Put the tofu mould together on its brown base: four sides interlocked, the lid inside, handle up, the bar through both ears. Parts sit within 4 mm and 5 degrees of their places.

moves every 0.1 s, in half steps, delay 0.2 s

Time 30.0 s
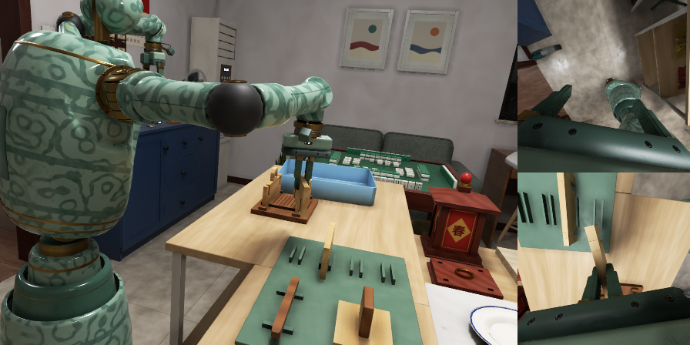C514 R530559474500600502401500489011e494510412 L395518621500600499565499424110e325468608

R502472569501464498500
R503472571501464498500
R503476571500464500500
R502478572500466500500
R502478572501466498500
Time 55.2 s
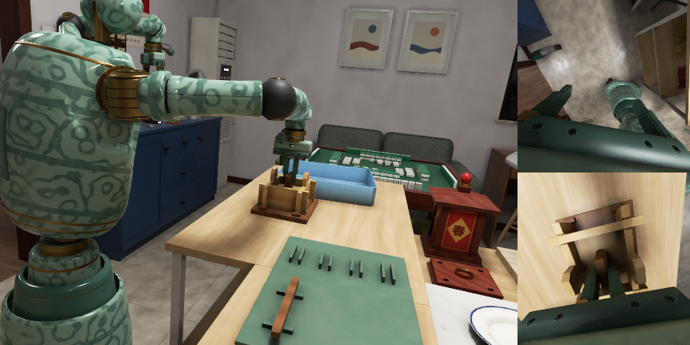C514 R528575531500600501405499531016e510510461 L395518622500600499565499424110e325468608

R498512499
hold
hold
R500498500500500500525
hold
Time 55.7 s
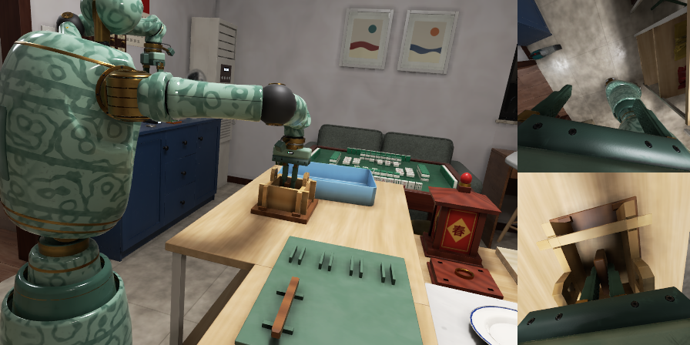C514 R528579531500600501405499531016e510512462 L395518621500600499565499424110e325468608

hold
hold
R498494499
R498470499
R500442497
R499420486
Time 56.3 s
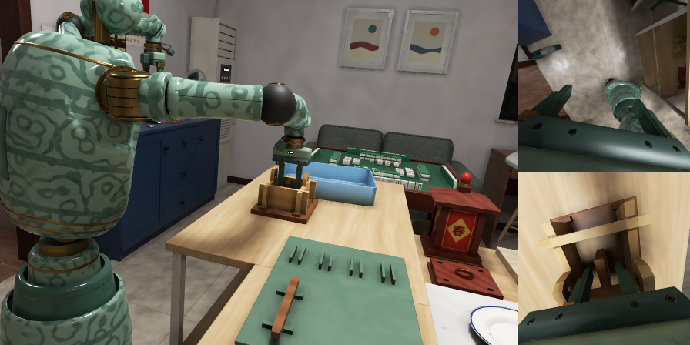C514 R528578531500600501405499531041e510511461 L395518622500600499565499424110e325468608

R497410469500500500496
R496426439
R497450411
R497474395500498500500
R498490391
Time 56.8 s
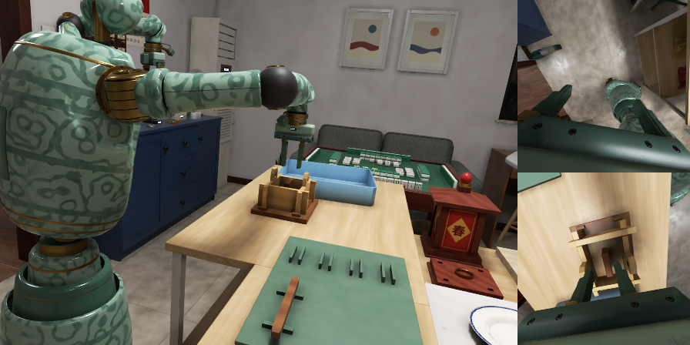C514 R528559524500600501405500531037e509503453 L395518622500600499565499424110e325468608

R496502390
R496508390
R496514390499498502500
R496518390
R498522391
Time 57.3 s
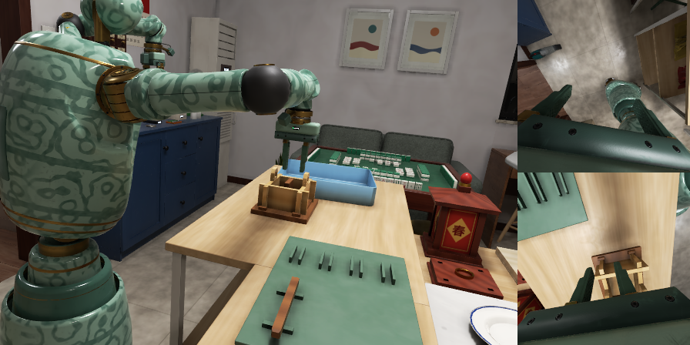C514 R527557492501600502405500530037e499506421 L395518622500600499565499424110e325468608

R498524391
R496526392499498502500
R496528392
R496530392
R496532392498498499500e433536452
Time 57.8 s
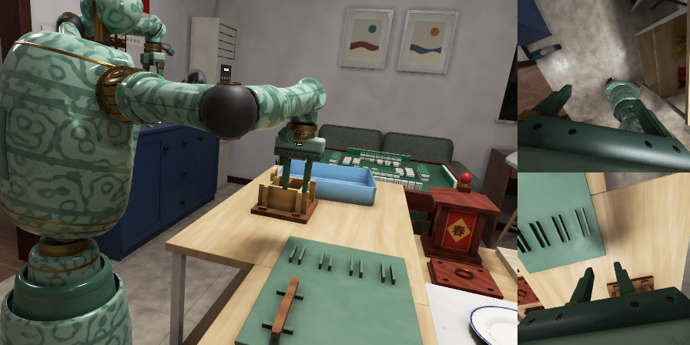C514 R526563466500600502404500529037e487514404 L395518621500600499565499424110e325468608

R498534394e434536457
R497534395e440526465
R497536395e441522471
R497538398
R497540404500498500500
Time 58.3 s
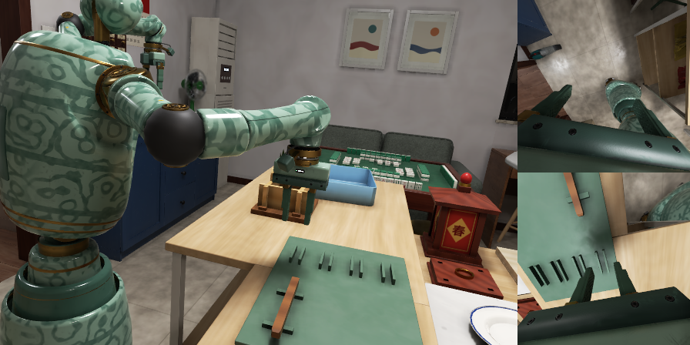C514 R526572437501600503404500527037e469523391 L395518621500600499565499424110e325468608

R498540412
R499538439
R498534465e488512498
R499520486e494514500
Re500502500
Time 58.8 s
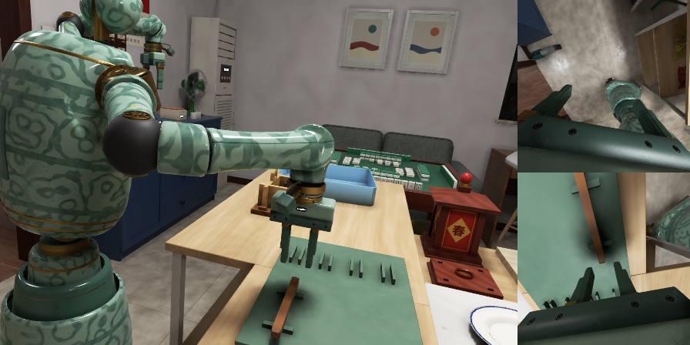C514 R525583413501600503404500527037e457526386 L395518621500600499565499424110e325468608

R500500500
hold
R500502500
R499514502
R499528502497500500500
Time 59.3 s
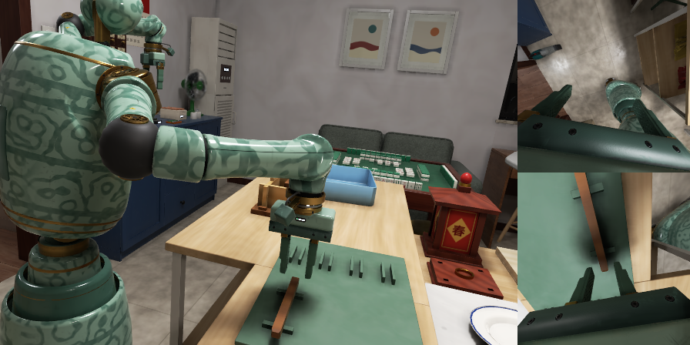C514 R525585412501600502404500527037e456527386 L395518621500600499565499424110e325468608

R500534500e506514505
R500530500
R500518500
hold
hold
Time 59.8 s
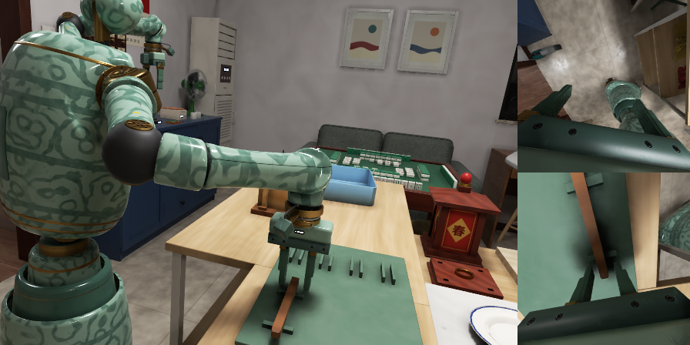C514 R526593412501600501404500527037e457530387 L395518621500600499565499424110e325468608

R500498500500500500464
hold
hold
hold
hold
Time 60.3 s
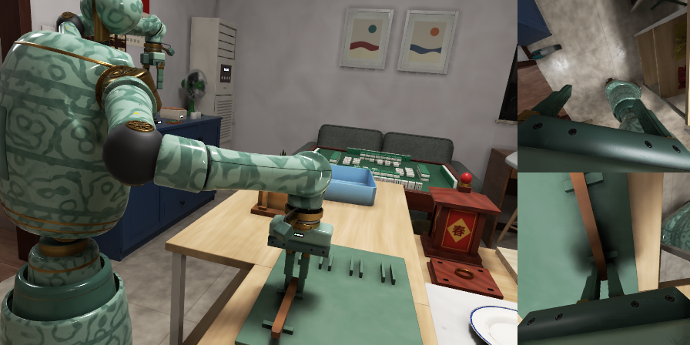C514 R526593412501600501404501527013e457530387 L395518621500600499565499424110e325468608

hold
R493484512
R483470530
R471468556500496500500
R458472577500492500500e500498500
R452476588500484500500e507500504
R453478591502476501500e515496504
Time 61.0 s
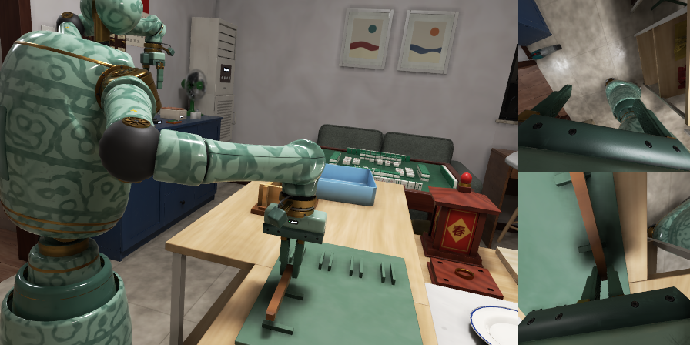C514 R521587421501600501403501525013e456528386 L395518621500600499565499424110e325468608

R453480591502470501500e526492509
R453482591502466501500e534490513
R453482594502464501500e543492518
R453480594502464501500e555486525
R454482592502462501500e562478529
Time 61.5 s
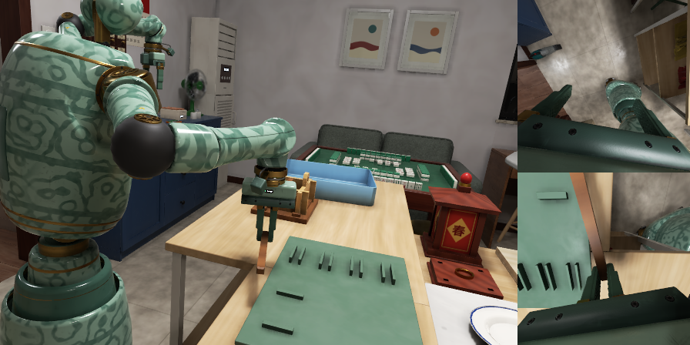C514 R509583443501600500400501503013e461527388 L395518621500600499565499424110e325468608

R454484592502462501500e572472542
R454484592502464501500e578466553
R454482592502464501500
R454484592502464501500
R454484595502464501500
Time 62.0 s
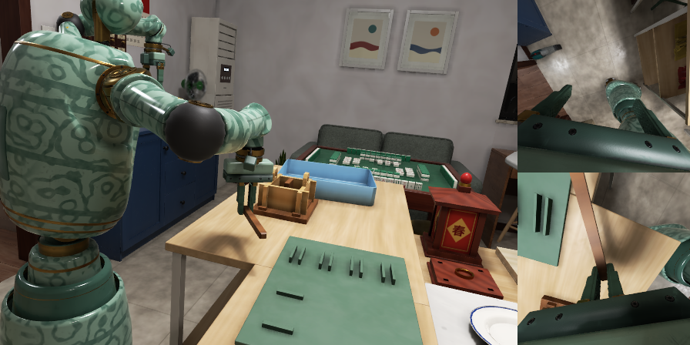C514 R495577471501600500406501465013e484517401 L395518621500600499565499424110e325468608

R456484596502464501500
R456486593502462501500e564446619
R456486593502462501500
R457486595502464501500
R457486597502464501500
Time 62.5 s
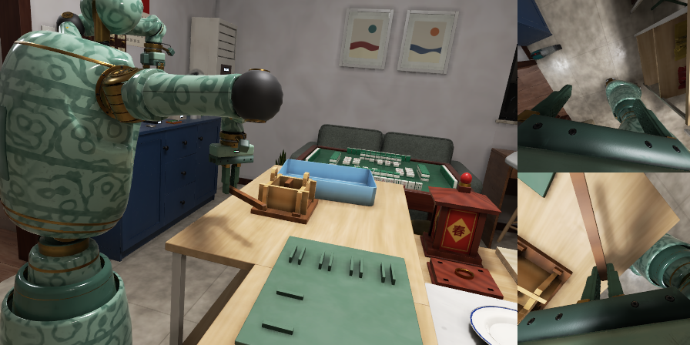C514 R483574496501600500424500436013e504503431 L395518621500600499565499424110e325468608

R457488597502464501500
R459488599502464501500
R462488598502464501500
R463490600503466500500
R465494601503470500500
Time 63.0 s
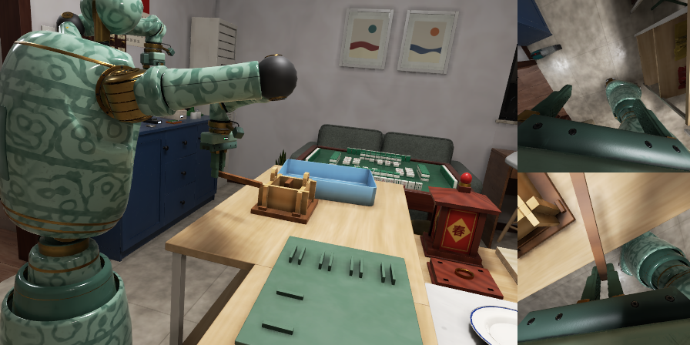C514 R472570522500600499449499414013e508497465 L395518622500600499565499424110e325468608

R469498602502478501500
R480504598502486501500
R512512567
R540516531
R551510504
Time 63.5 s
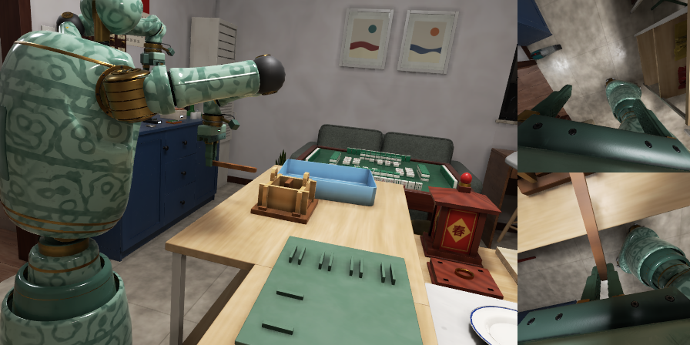C514 R465570548499600499469499405013e502498488 L395518622500600499565499424110e325468608

R546502492
R526498493
hold
hold
hold
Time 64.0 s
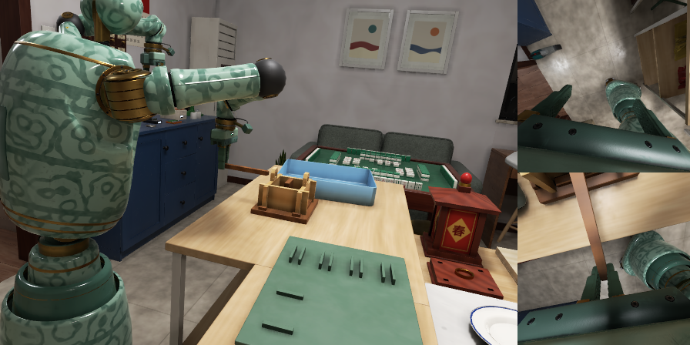C514 R474572548499600501468500405013e504499484 L395518621500600499565499424110e325468608

R504500498
R511500496
R515500494498498499500
R519500493
R522500492
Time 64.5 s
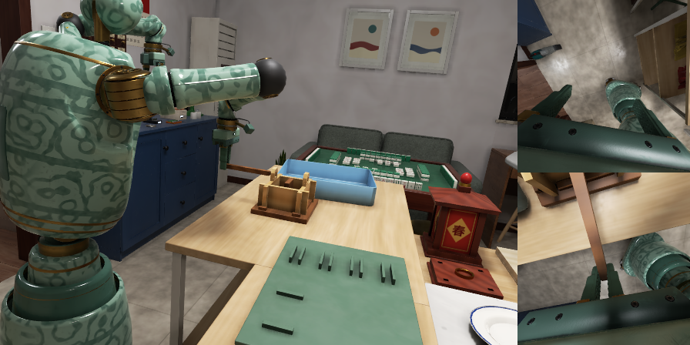C514 R476572548499600501469500405013e504499484 L395518622500600499565499424110e325468608

R523500491
R530498489
R536498488
R539498488
R541500485
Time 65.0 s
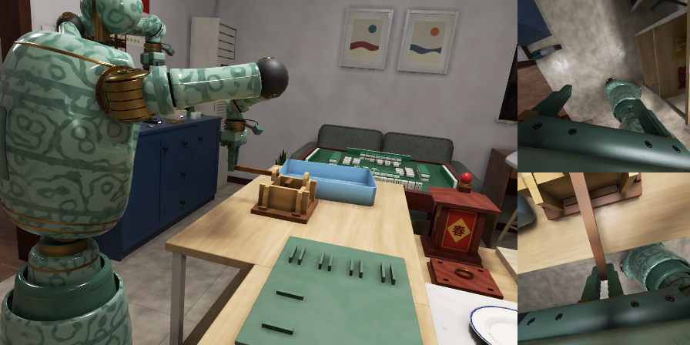C514 R484572545500600500469500405013e506498479 L395518622500600499565499424110e325468608

R544500485501500498500
R543498486
R537498487
R534498487
R532498490
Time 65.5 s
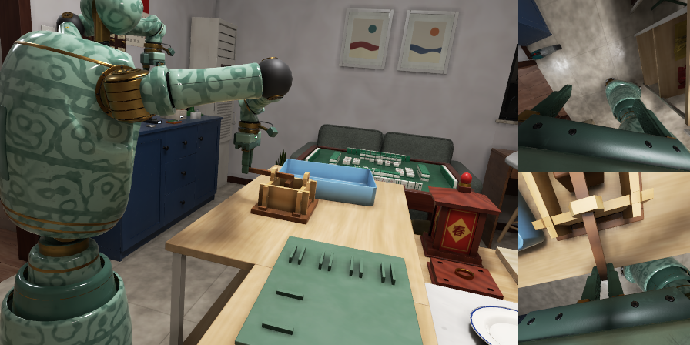C514 R495572542500600501469501405013e507499473 L395518621500600499565499424110e325468608

R529500490
R527500489
R527498489
R529498490
R531498492
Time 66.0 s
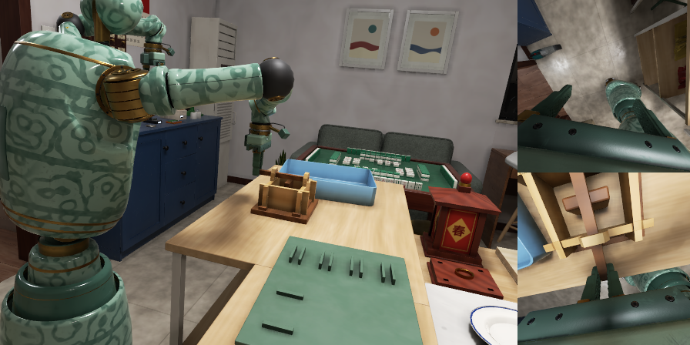C514 R503572539500600501469501405013e508499469 L395518622500600499565499424110e325468608

R529500490
R523500491
R512500495
hold
hold
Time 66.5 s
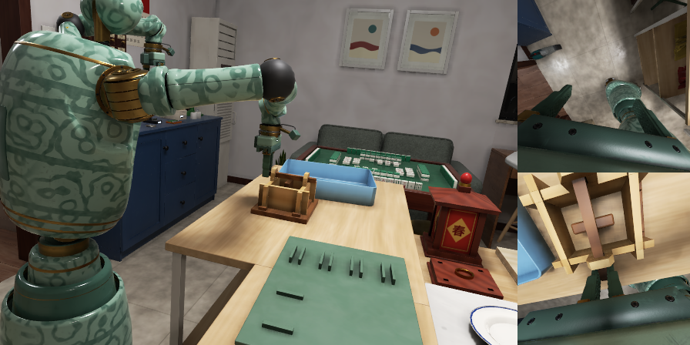C514 R511572537500600501469501405013e508499466 L395518621500600499565499424110e325468608

hold
R501498498500500500533
hold
R498500499
hold
R498484499
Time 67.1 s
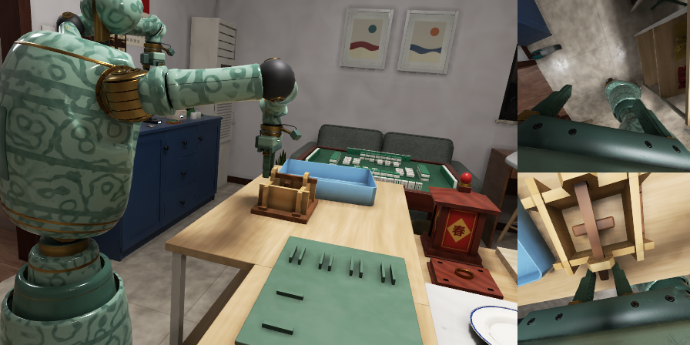C514 R511572537500600501469501405045e508499466 L395518622500600499565499424110e325468608

R500458500
R494434495
R486416486
R478414474
R468422463
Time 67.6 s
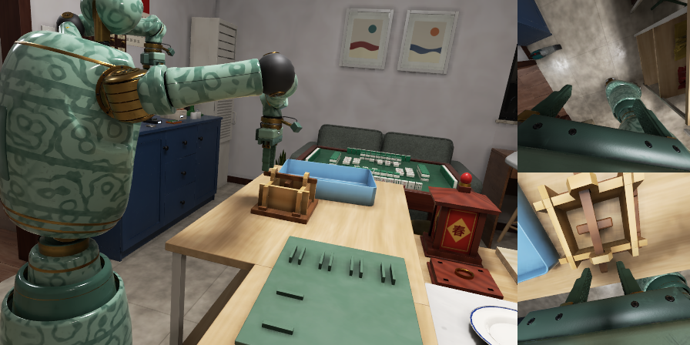C514 R511564537500600501469501405046e507495465 L395518622500600499565499424110e325468608

R468440463
R475460471
R484476481e493482481
hold
R497498497
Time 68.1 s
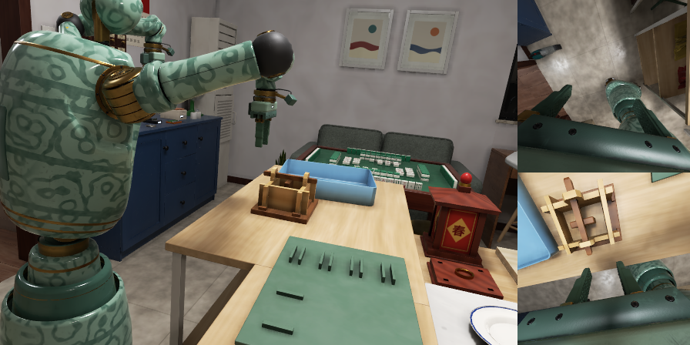C514 R504546528501600501469501405046e505486455 L395518621500600499565499424110e325468608

hold
hold
hold
hold
hold
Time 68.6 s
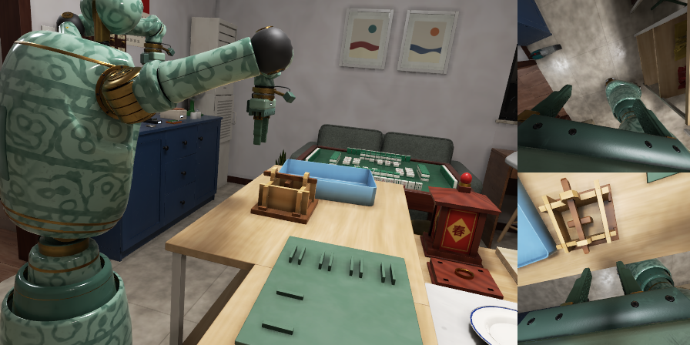C514 R503545527500600501469501405046e504485455 L395518622500600499565499424110e325468608

hold
hold
hold
hold
hold
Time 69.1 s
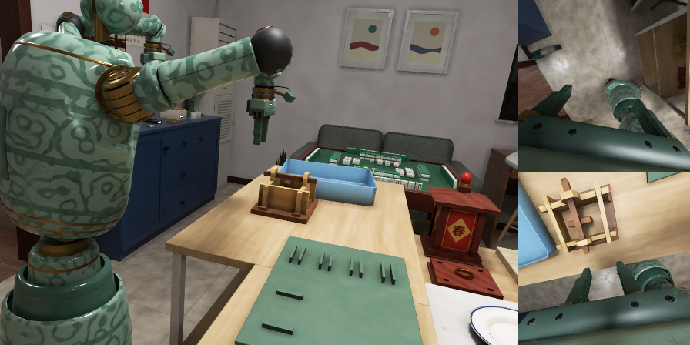C514 R503545527500600501469501405046e504485455 L395518622500600499565499424110e325468608

done
